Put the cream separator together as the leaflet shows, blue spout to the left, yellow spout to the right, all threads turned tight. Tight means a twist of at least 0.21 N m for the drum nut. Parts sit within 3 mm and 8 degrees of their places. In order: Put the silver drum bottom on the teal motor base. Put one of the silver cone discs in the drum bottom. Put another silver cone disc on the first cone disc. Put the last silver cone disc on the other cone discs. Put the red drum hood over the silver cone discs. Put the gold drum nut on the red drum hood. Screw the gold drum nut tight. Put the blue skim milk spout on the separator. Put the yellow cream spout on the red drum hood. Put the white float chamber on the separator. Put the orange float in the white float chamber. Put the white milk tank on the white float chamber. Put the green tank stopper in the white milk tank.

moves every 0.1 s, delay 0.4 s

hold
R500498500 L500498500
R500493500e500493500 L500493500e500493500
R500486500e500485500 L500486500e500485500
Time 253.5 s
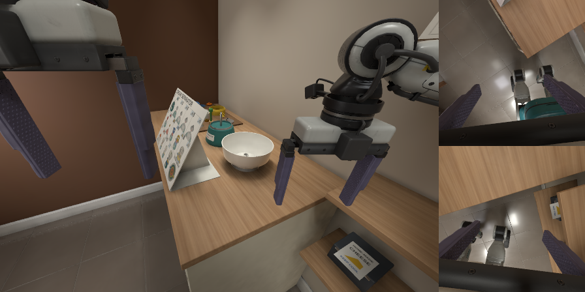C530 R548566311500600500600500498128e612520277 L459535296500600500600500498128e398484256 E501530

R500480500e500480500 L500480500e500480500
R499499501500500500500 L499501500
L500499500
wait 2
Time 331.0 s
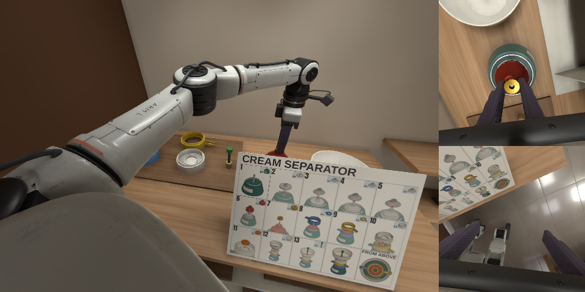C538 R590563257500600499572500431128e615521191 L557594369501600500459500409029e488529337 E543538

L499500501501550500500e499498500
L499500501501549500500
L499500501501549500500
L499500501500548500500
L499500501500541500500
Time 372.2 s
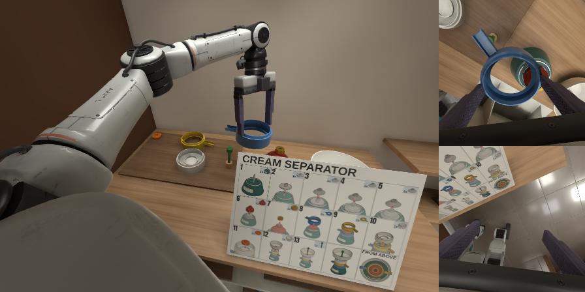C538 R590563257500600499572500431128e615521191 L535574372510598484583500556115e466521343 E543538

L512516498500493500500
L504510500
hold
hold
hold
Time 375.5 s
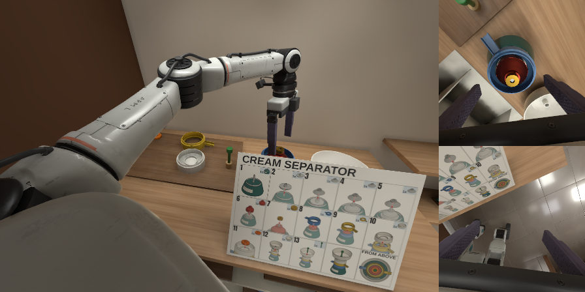C538 R590563257500600499572500431128e615521192 L554587370513599489565499576128e480525340 E543538

L453513530505510504500e471503505
L453513530505510504500e472505504
L453512530506510504500e473505504
L453513530506510504500e472506502
L453513530506510503500e474504502
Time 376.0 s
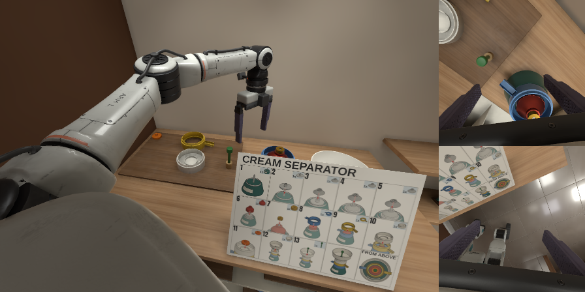C538 R590563257500600499572500431128e615521191 L529589386503600498580499560128e466525344 E543538

L454513531506510503500
L454512531506510503500
L454512530506509503500
L454512530507509502500
L455513530507510502500
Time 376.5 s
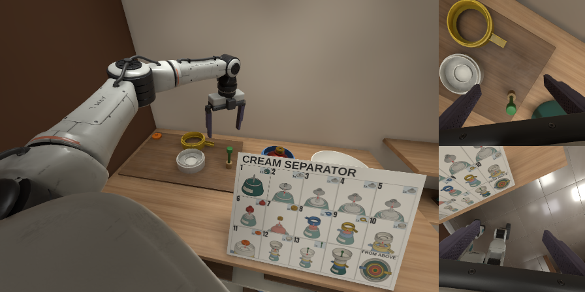C538 R590563257500600499572500431128e615521191 L503596402497600509591499543128e451527345 E543538

L458515529507510502500e481507497
L463517526507510502500e484505497
L475518517505508501500e487508497
L487516509503504501500e493506497
L495509504e497503498
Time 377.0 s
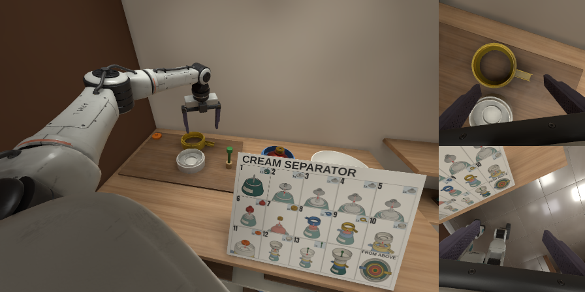C538 R590563257500600499572500431128e615521191 L478603419495598521597499524128e437532344 E543538

L499502501501500500500
hold
hold
L501505501
L500511501
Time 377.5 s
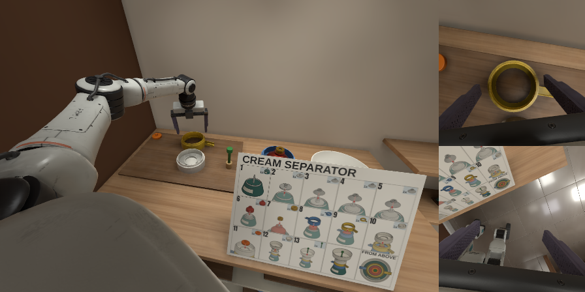C538 R590564257500600499572500431128e615521191 L466612428496596529599500513128e432536343 E543538

L500516500
L500517500
L500514500
L501509500500501500473
L501505500
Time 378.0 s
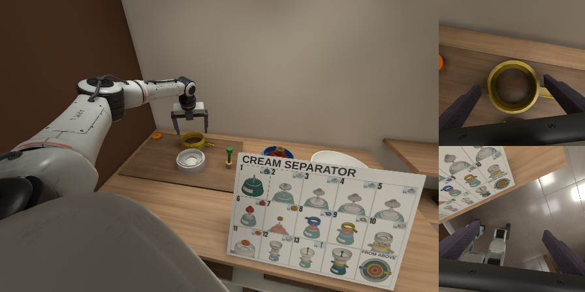C538 R590564257500600499572500431128e615521191 L466614428496595529599500513128e432537343 E543538

L500503500500500500500
hold
L500500500
hold
hold
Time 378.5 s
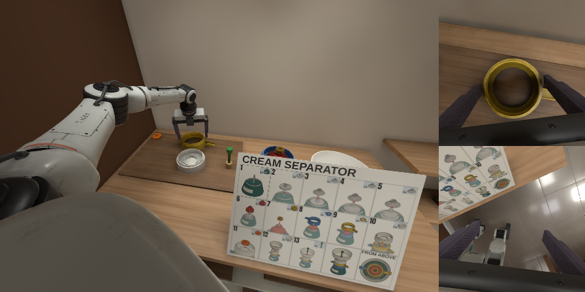C538 R590564257500600499572500431128e615521191 L466620428496596529599500512128e434539344 E543538

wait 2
L501491500
L503480499
L515470495
L528465491
L539468489e515485503
L545473487e520486503
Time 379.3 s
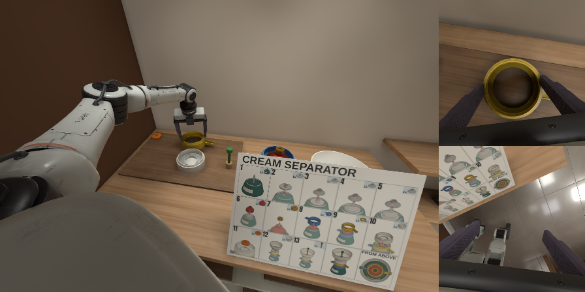C538 R590564257500600499572500431128e615521191 L467618428497595529599500512115e433539344 E543538

L548477486e525486503
L549479485
L549480483
L548481482
L547481480500501500500
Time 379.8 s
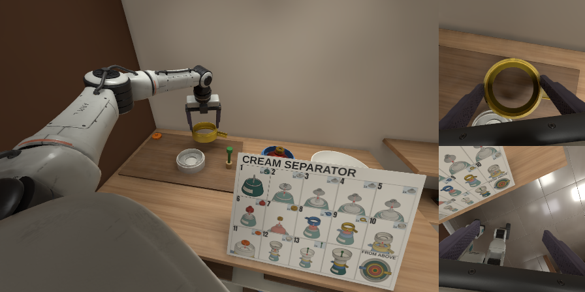C538 R590563257500600499572500431128e615521191 L485602422496595530599500512115e438532344 E543538

L546480477
L544479474e526487496
L542480471e525486495
L541481469e525488494
L539481467e523489493
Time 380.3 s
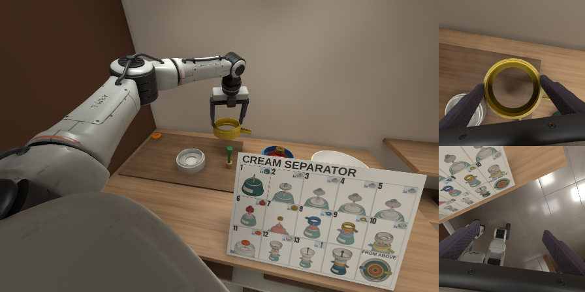C538 R590563257500600499572500431128e615521191 L514589410496595530599500512115e457525345 E543538

L537481464e522489492
L536481462e522488491
L536484461e524490490
L536488462500501499500e526492490
L533498464e523496490
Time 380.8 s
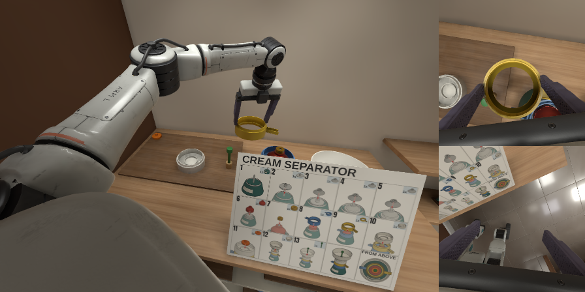C538 R590563257500600499572500431128e615521191 L534580395496595530599500512115e468520342 E543538

L528507469
L517515481
L507517492
L502511498
hold
